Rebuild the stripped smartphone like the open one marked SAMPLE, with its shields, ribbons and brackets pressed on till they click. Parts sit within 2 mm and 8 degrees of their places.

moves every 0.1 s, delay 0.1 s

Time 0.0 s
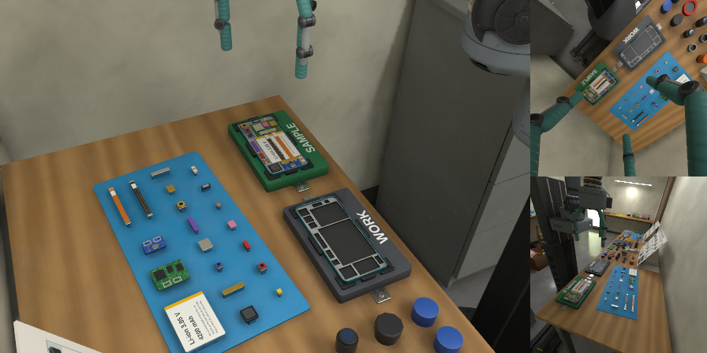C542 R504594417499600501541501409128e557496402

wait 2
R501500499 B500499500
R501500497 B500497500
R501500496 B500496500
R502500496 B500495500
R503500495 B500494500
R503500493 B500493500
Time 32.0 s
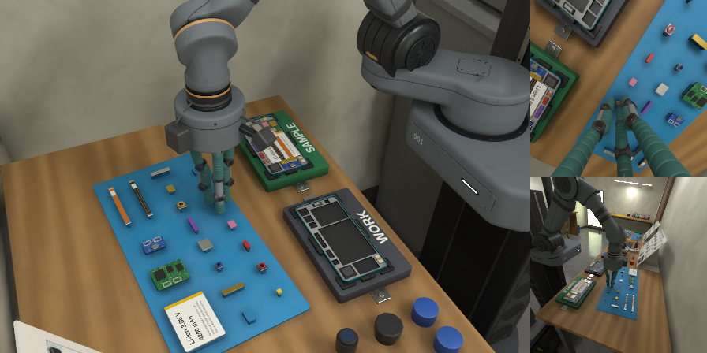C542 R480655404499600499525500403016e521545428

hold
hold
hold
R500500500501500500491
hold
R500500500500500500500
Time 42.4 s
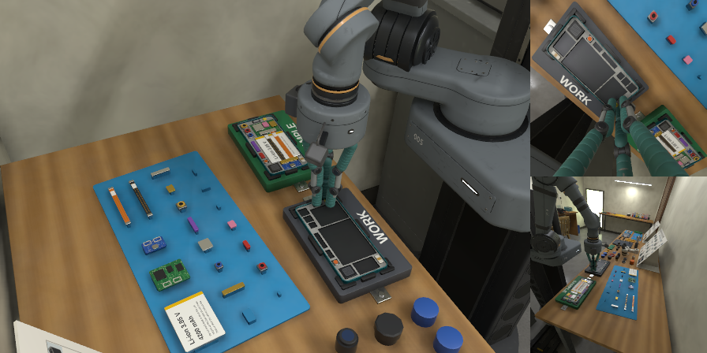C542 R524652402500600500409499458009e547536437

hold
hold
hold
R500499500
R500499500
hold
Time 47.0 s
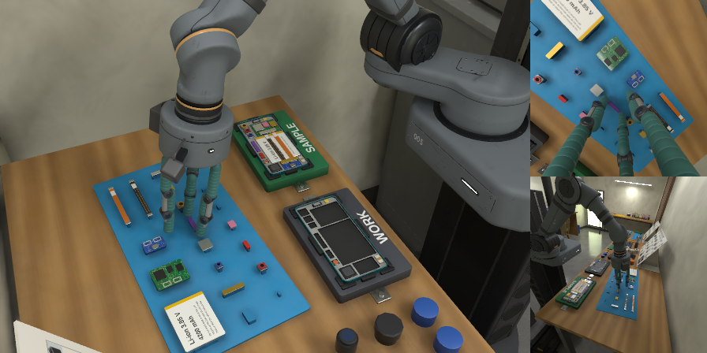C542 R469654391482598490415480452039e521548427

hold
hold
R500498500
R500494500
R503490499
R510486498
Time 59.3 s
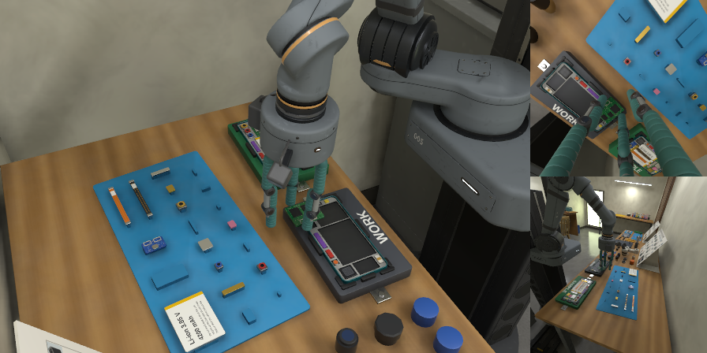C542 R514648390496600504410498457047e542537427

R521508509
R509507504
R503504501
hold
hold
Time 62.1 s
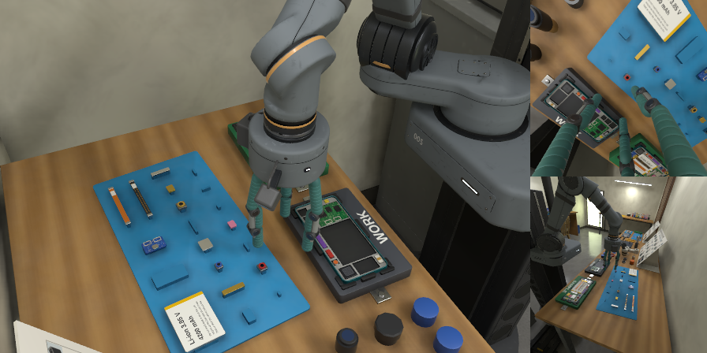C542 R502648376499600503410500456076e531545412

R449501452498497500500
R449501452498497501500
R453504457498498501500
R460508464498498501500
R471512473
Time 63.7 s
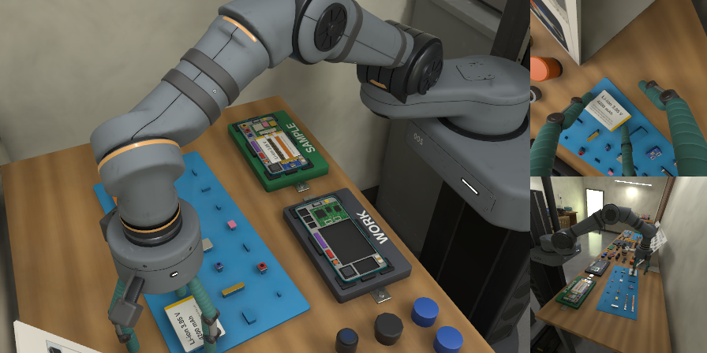C542 R470656345500600499413499451098e510566386

hold
hold
hold
R500498500
R500494500
R503489502
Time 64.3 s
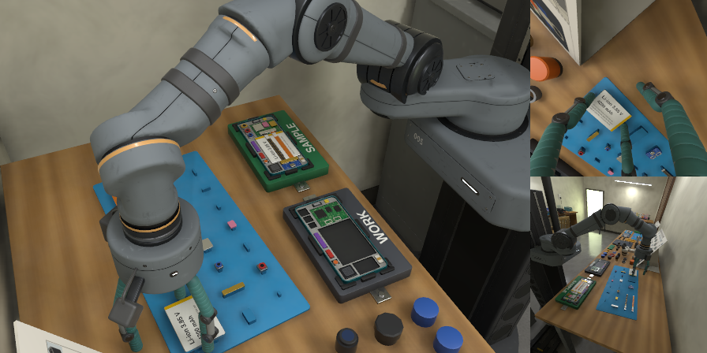C542 R470655345500600499413499451091e510565386

R509486505
R518485511500501500500
R529486517
R538489522500502500500
R545494527
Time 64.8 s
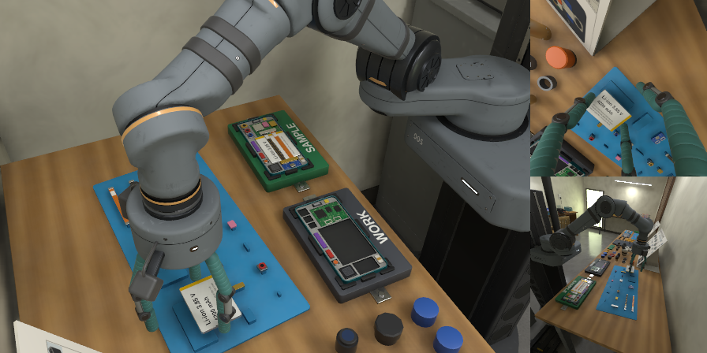C542 R480648351499600499412499452091e519554395

R551498530501502499500
R555499532501503499500e532479533
R556500533500503499500
R556500534500503498500
R551502530501502498500
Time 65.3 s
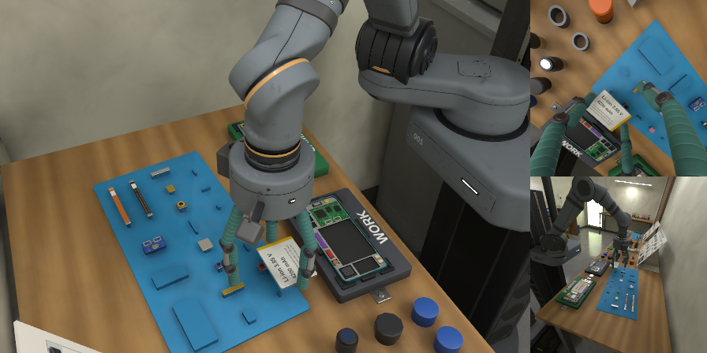C542 R507647368498600498410497456091e536542414

R544506525501502498500
R532508518
R518508511
R508506504501500499500
R503503501
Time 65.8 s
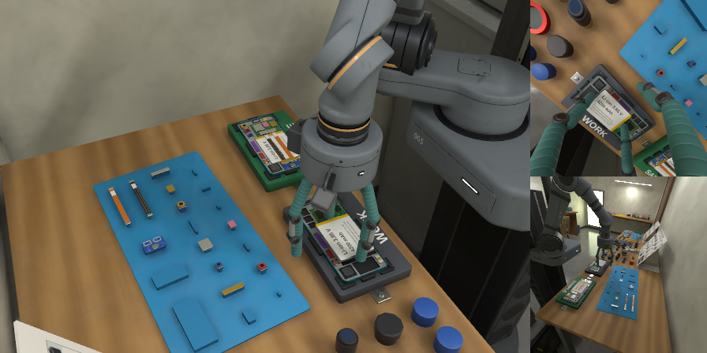C542 R525651378499600498409499458091e543539421

R501501501
hold
hold
hold
R500502500
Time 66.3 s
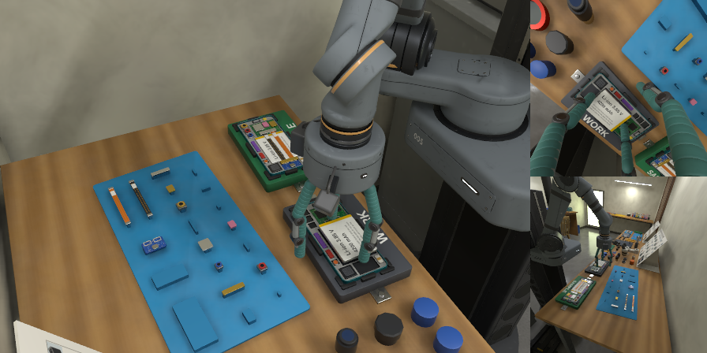C542 R525651379500600499409499458091e543539421

R500504500
R500504500
R500503500
hold
hold
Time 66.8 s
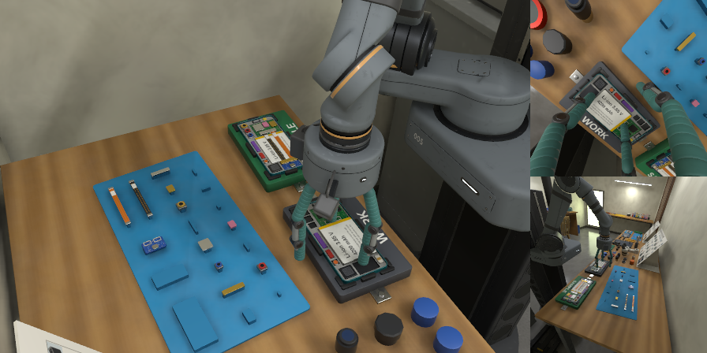C542 R525653379500600499409499458091e543539420

hold
R500499499
R499498499
R499499500
R500501500
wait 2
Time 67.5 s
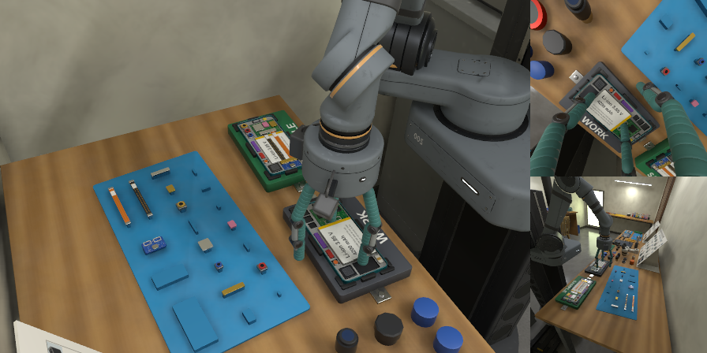C542 R525653379500600499409499458091e543539419

hold
R500500500500500500504
hold
hold
hold
R500498500
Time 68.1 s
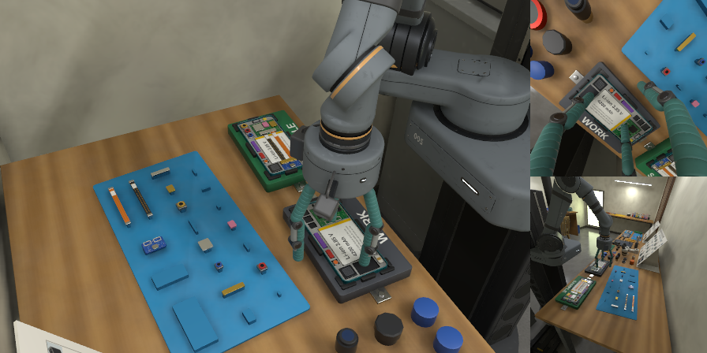C542 R525653378500600499409499458095e543539419

R500495500
R497492500500498500500
R492492500500494500500
R483494500500488500460
R473497500500481500460
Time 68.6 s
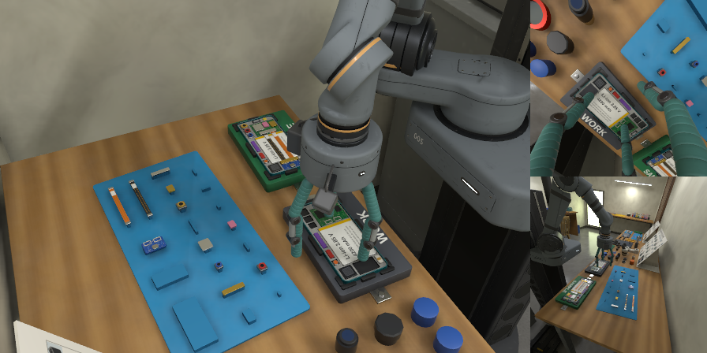C542 R523650378500600499412499452095e542539421

R464499501500474500460
R456500501500469500460
R451500501500465501460
R447501501500461501460
R444500501500459501460
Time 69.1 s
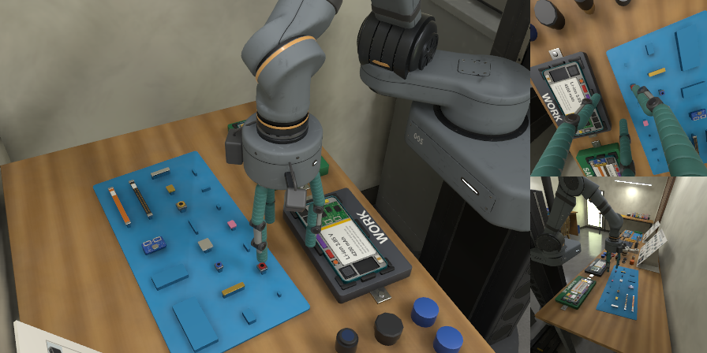C542 R500649379500600499450499413063e530544417

R441500502500457501461
R441500502500457501500
R443500501500459501500
R452502501500465501500
R461504501499471501500
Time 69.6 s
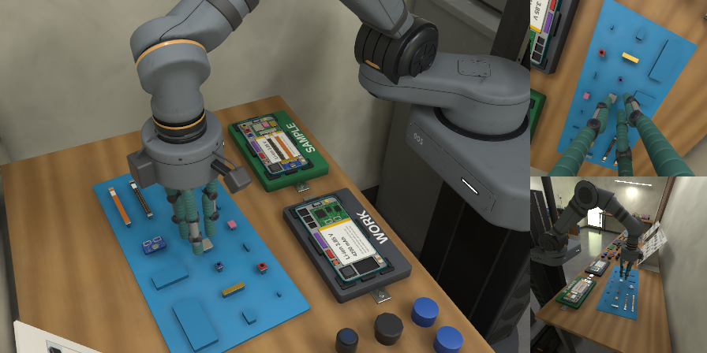C542 R469649379501600500524500403020e512554411

R472507500499479501500
R484511500500488502500
R493512499500494502500
R498509499
R499506500
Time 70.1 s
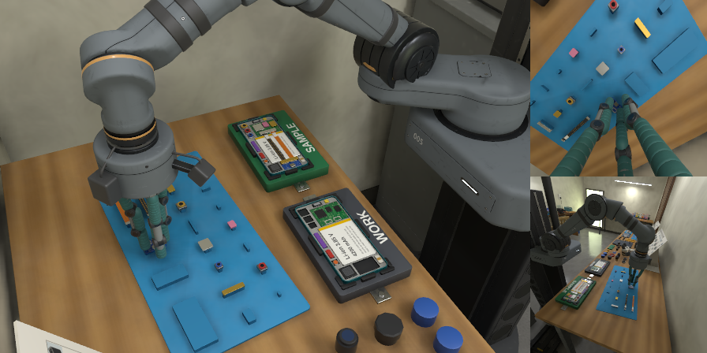C542 R459653379500600500549500413020e506560409

hold
hold
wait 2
R500500500500500500490
hold
hold
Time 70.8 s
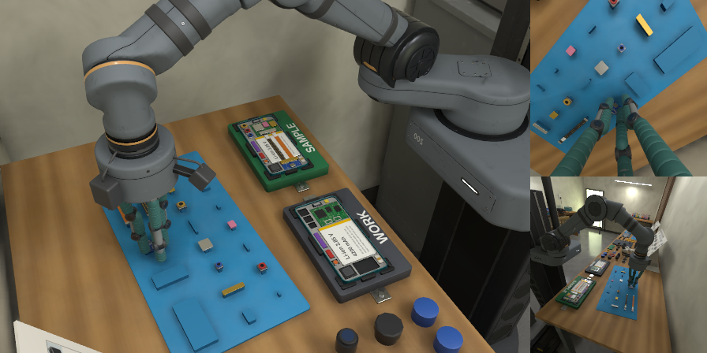C542 R459655379499600500550500413017e506560409

hold
hold
hold
R500498500
R500494500
R504490499
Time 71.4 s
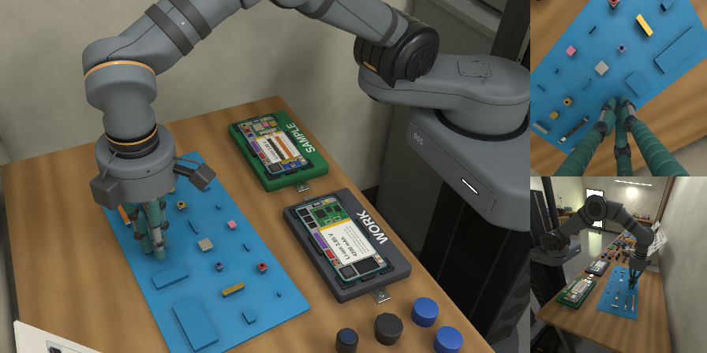C542 R459654379499600500550500413012e506560409

R510486498
R521484496500501500500
R532485495e522484506
R543489493500502499500
R553494491
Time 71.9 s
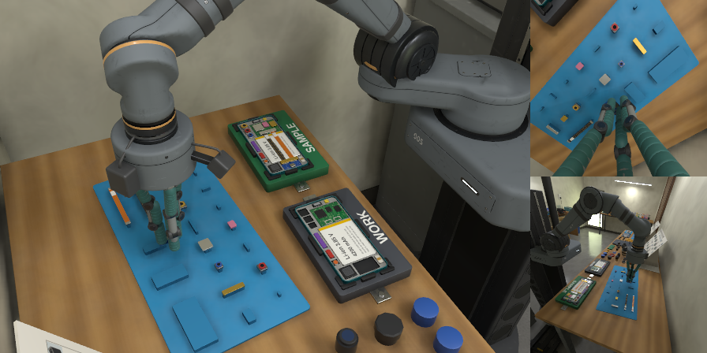C542 R470647377499600500549500413012e516552412

R560498489499502499500
R565500489499502499500
R568500489500502499500
R571500488500502498500
R571500487499502498500
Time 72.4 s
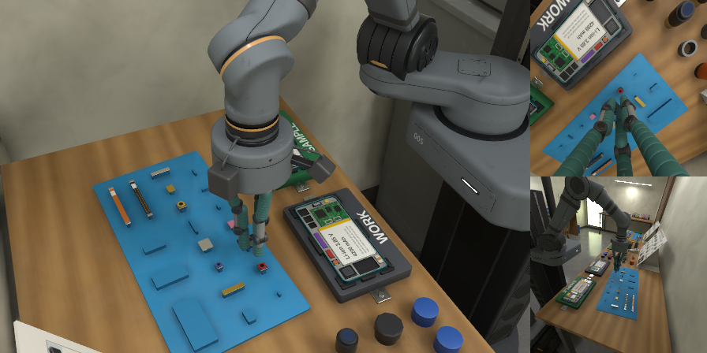C542 R504646372499600498545499411012e535542415

R568500488499502499500
R559502490500502499500
R547506492500502498500
R533508494
R519509496
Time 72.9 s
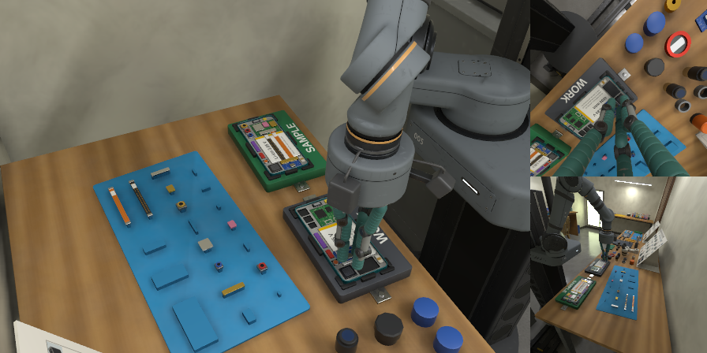C542 R535648367500600497542497409012e547539415

R508507498
R503503499
hold
hold
hold
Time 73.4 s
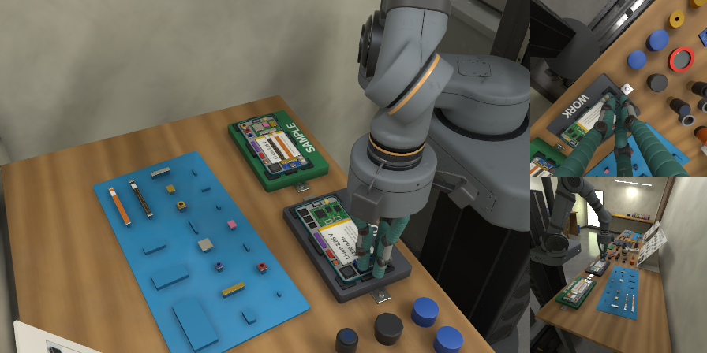C542 R539650367501600497542497409012e547539414

R500502500
R500504500500499500500
R500505500
R500504500
hold
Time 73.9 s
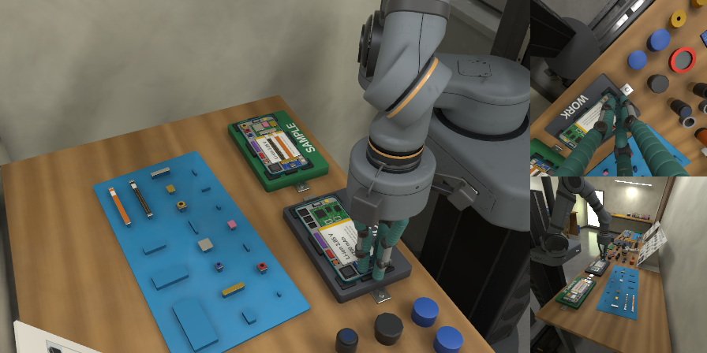C542 R539652366501600497543497410012e547539413

hold
hold
R500500500500500500504
hold
hold
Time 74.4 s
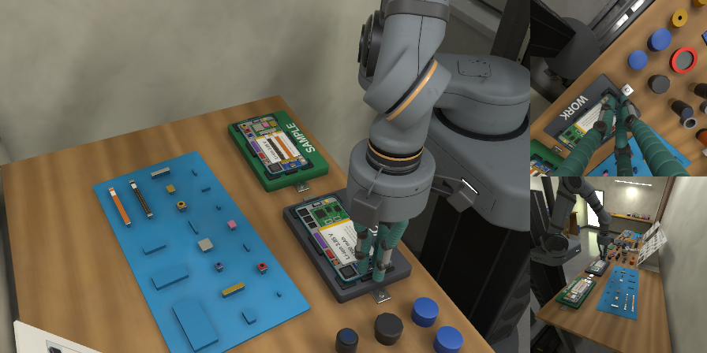C542 R539652367501600497543497410016e547539413

hold
R499498500
R499494500
R496492502
R490492505
R479494510500499500506
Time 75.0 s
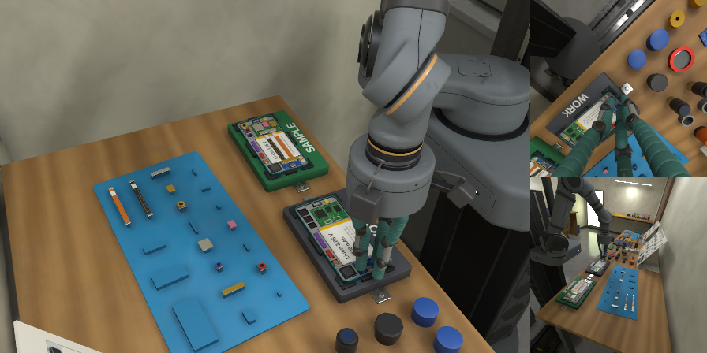C542 R538649367501600497543497410016e547539415

R467497517
R456499522501498500500
R449500526501497501500
R444501529501497501500e479508513
R440501530501498501500
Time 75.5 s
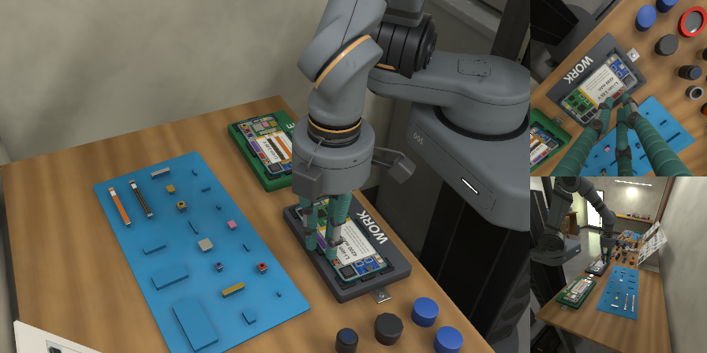C542 R516648378501600498546498411022e538540421

R443503529501498501500
R450507525501498502500
R462511519501498502500
R477514511
R489514504
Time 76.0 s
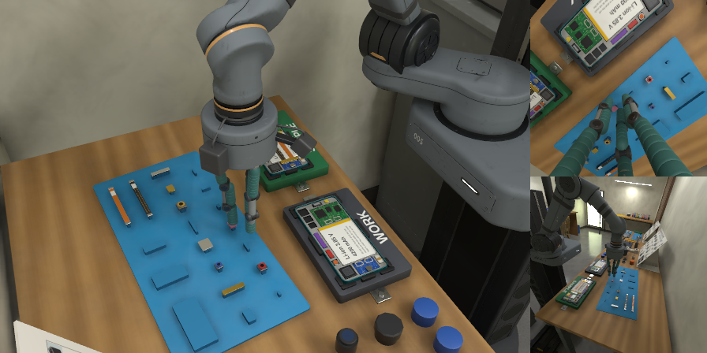C542 R489652391500600499549499413022e525546423

R496511501
R500506500
R501502500
hold
hold
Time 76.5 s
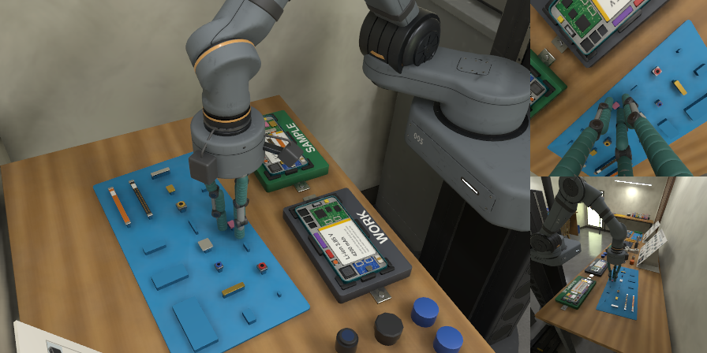C542 R488656391500600500549500413022e524547423

R500500500500500500490
hold
hold
hold
R500498499
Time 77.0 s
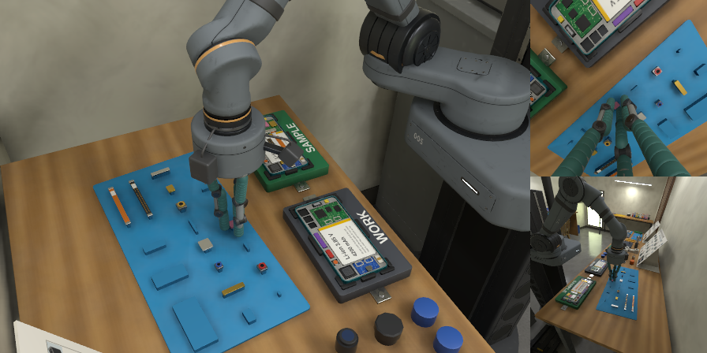C542 R488656391499600500549500413014e524547423

R500494499
R504490500
R512486502
R523485503500501500500
R535486504500502500500
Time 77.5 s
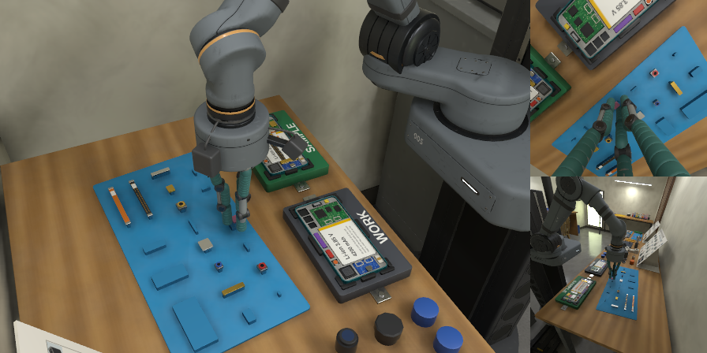C542 R491651392499600499549500413014e529543426

R545490505500503499500
R552495506500504499500
R554501506500503499500
R551505506500503499500
R541508505
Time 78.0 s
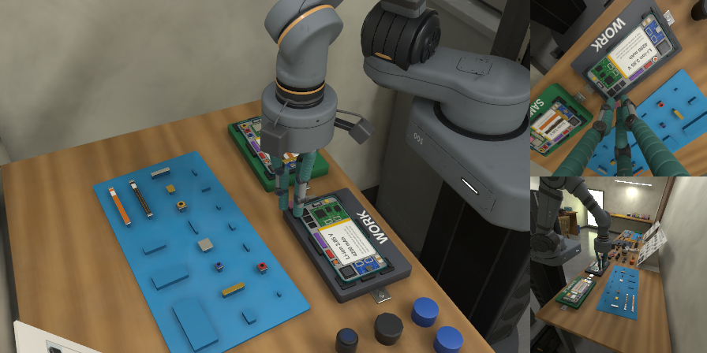C542 R517648395499600499544500410014e545536434

R527509503500502498500
R513507501
hold
hold
hold
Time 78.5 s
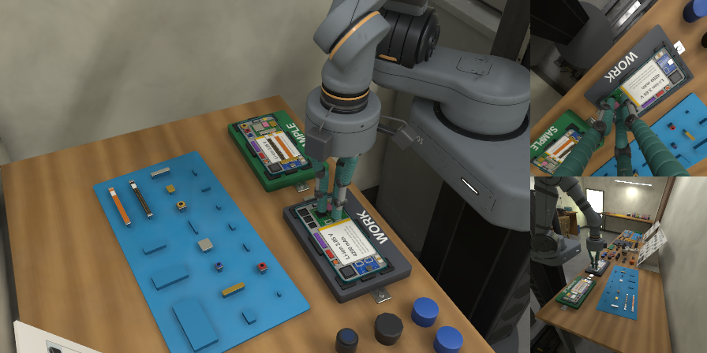C542 R527651396500600499542499409014e547536434

R500502501
R500504501
hold
hold
hold
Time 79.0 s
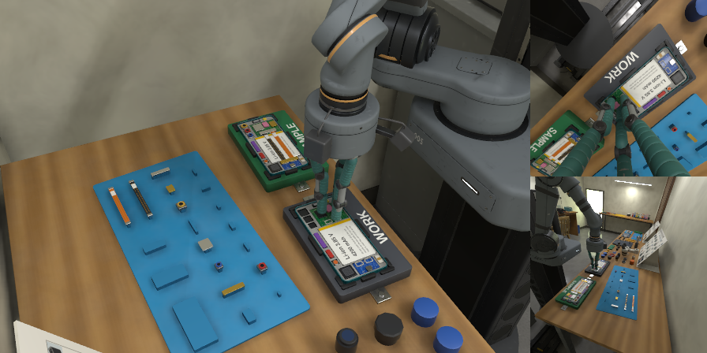C542 R527652396500600499542499409014e547536434

R500500500500500500504
hold
R500499500
R500496500
R499496501
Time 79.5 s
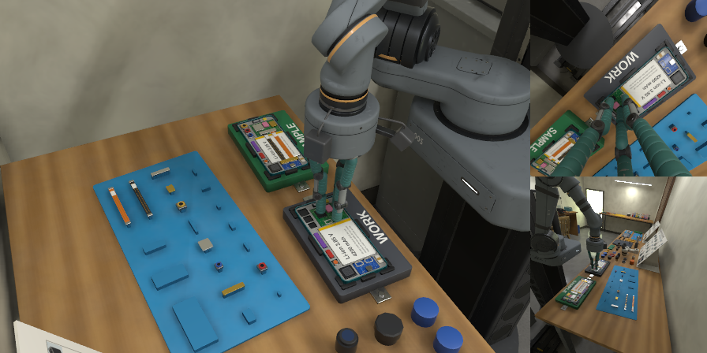C542 R527652396501600499542499409018e547536434

R498499504501500501500
R498501506
hold
hold
hold
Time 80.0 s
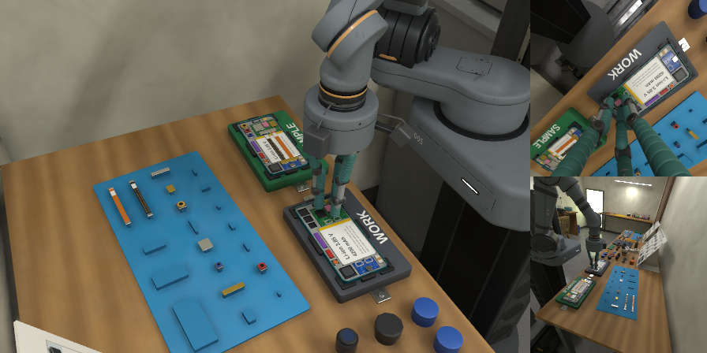C542 R526651398500600500542500409018e547536435

R500500500500500500482
hold
hold
hold
hold
hold
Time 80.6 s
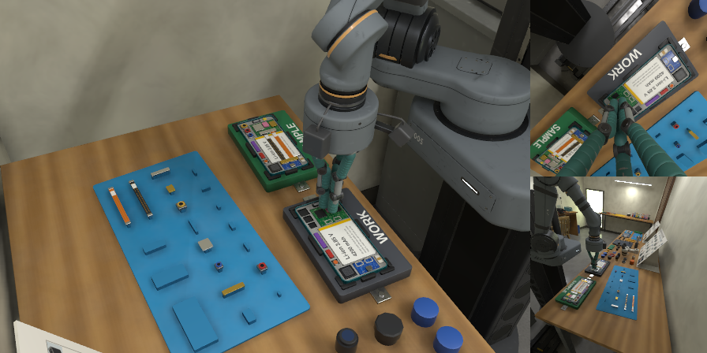C542 R526651398500600500542500409002e547536435

R500501500
R500503500
R500505500
R499504499
R500504500
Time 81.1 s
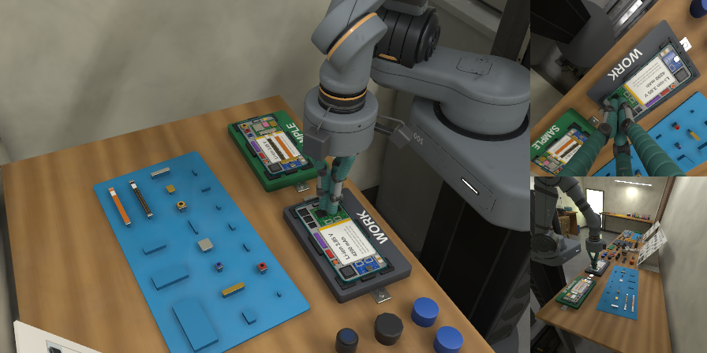C542 R526652398500600500542500409002e547536434

R500505500
R500506500
hold
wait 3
R500502500
R500497500
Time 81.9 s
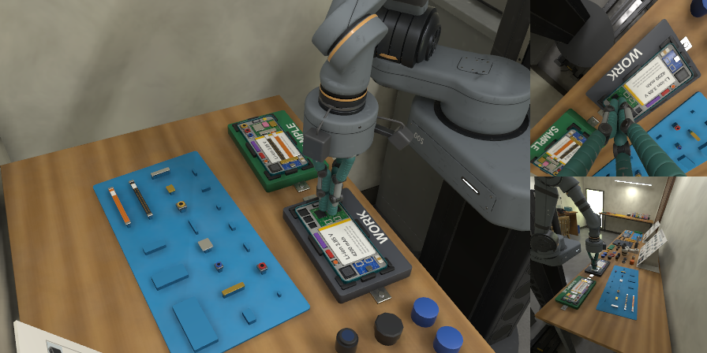C542 R526653398499600499542500409002e547536434

R500493500
R499491500500501500500
R492491501500505500500
R483493503500510500526
R471496507500518500500
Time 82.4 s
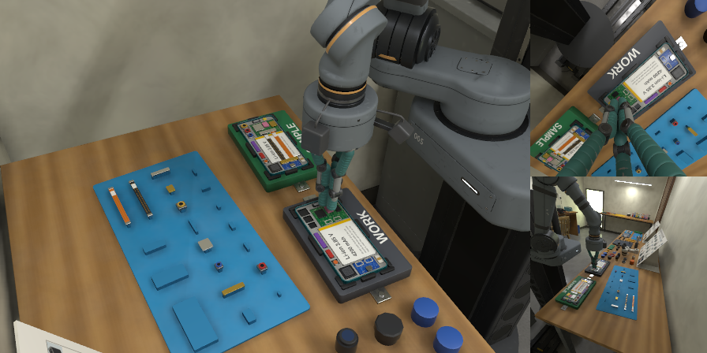C542 R524649398500600499537500407002e547536436

R460498510500525500500
R448499512500532500500
R441500513501537500500
R434501515501540501500e465515497
R431501515500542501500
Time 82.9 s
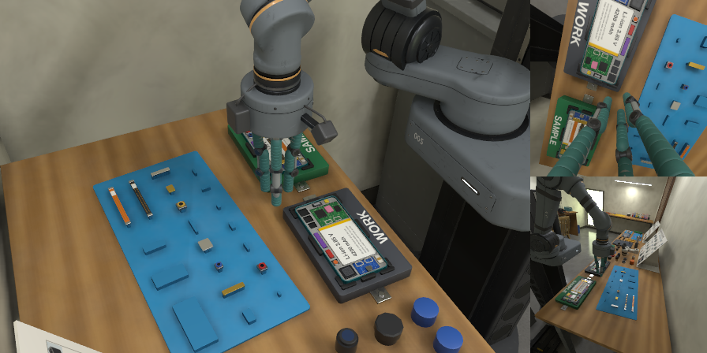C542 R498648404501600500482500402028e533541434

R430501517500544502500
R432502515501542502500
R442505512501536502500
R452509510500529501500
R468513507500519502500
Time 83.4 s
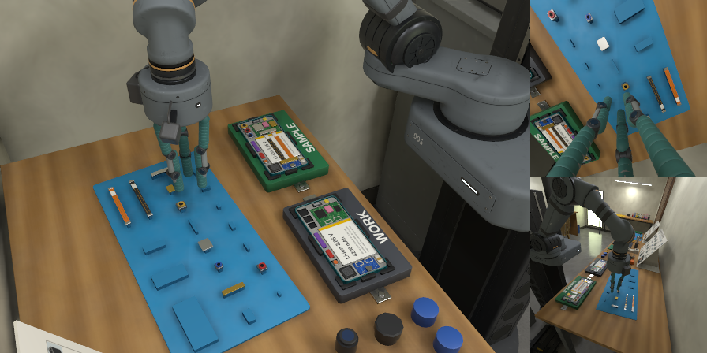C542 R466649411501600500424500435028e514549432

R483515503500510502500
R494512500500504502500
R498508499
hold
hold
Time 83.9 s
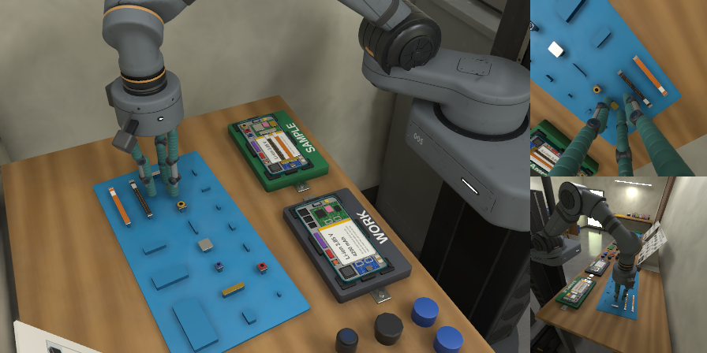C542 R457655413499600499413499451028e507555431

R500500500
hold
hold
R500499500
hold
hold
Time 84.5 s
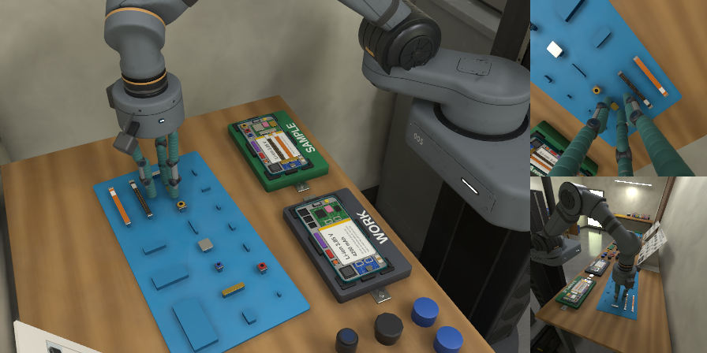C542 R457655413499600499413499451028e507555431

R500501500
hold
hold
hold
R500500500500500500489
hold
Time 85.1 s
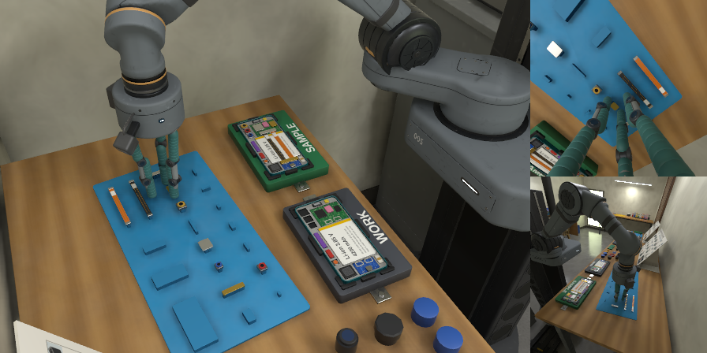C542 R457655413499600499413499451026e507555431

hold
hold
R500498500
R500495500
R504490499500500500507
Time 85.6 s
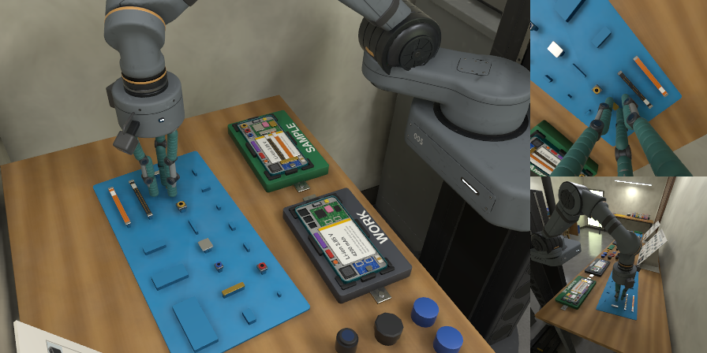C542 R457654413499600499413499451020e507555431

R511486498
R523484495500501499500
R536486492
R548490489500502500500
R557494486500502500500
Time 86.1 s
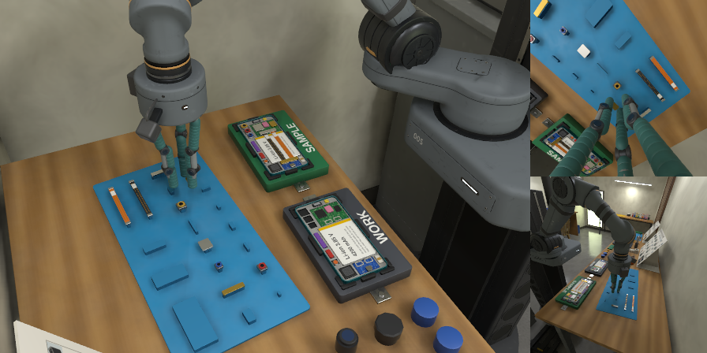C542 R469648410499600499412498452020e516548432

R564497485500502499500
R569500484500503498500
R571501484500503498500e539488506
R571501483500502498500
R565502485500502498500
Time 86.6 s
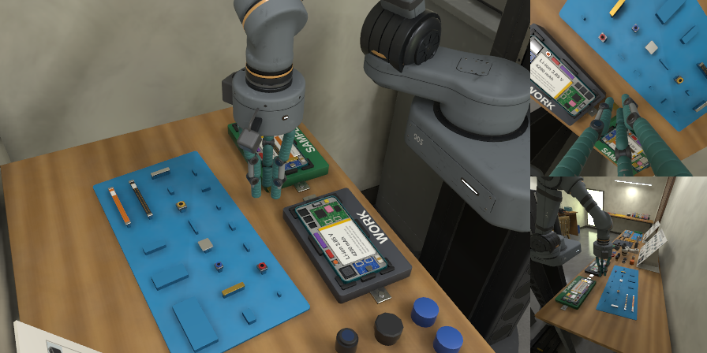C542 R508647402498600499410498456020e542537436

R554505487500502498500
R539508491
R523509495500501498500
R511507497
R504503498
